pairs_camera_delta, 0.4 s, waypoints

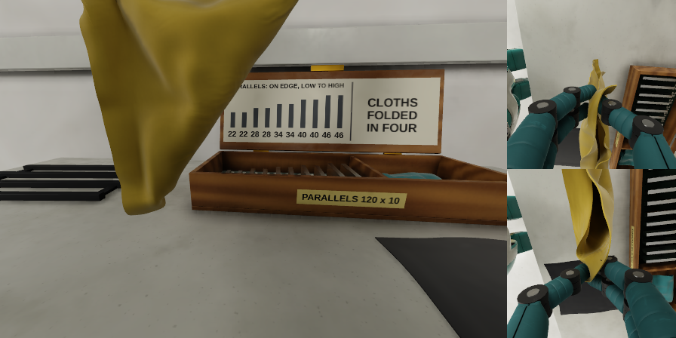R 62 -169 155, 0 96 27, 16 -27 95, 0, tips 0 -9 146, 12 1 147, -12 2 147. L -143 -164 171, 5 96 28, 8 -28 96, 0, tips 0 9 147, 12 -3 148, -12 -5 148. Base. Head 5 16. Camera 176, 0 -96 -28

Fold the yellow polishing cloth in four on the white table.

R: position x=-6 y=-4 z=-1 rotation rx=+0.0 ry=+7.7 rz=+2.2 grip=+1 thumb thumb_x=+0 thumb_y=+9 thumb_z=-4 index index_x=+0 index_y=-8 index_z=-4 middle middle_x=+0 middle_y=-8 middle_z=-4 | L: position x=+0 y=+19 z=+6 rotation rx=-0.4 ry=+1.6 rz=-5.4 thumb thumb_x=+0 thumb_y=-13 thumb_z=-6 index index_x=+0 index_y=+9 index_z=-4 middle middle_x=+0 middle_y=+11 middle_z=-5 | base forward=+0 left=+0 turn_left=+0.0
